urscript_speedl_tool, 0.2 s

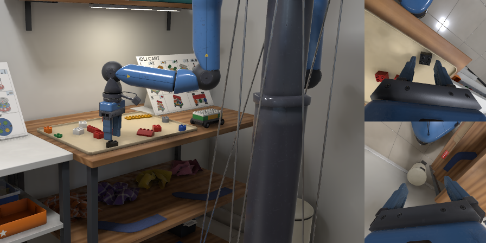R 457 372 1887, 0 100 0, -100 0 -1, 94. L -230 437 1487, 0 100 0, -38 0 -93, 48. Base. Camera 487, 1 25 97, 100 -4 0

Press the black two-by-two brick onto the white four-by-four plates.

speedl(in_tool([0.000, 0.000, 0.000, 0.00, 0.00, 0.00]), a=5) # right
rq_move(0) # right
speedl(in_tool([0.000, 0.000, 0.000, 0.00, 0.00, 0.00]), a=5) # left
rq_move(126) # left
set_base([0.000, 0.000, 0.00])
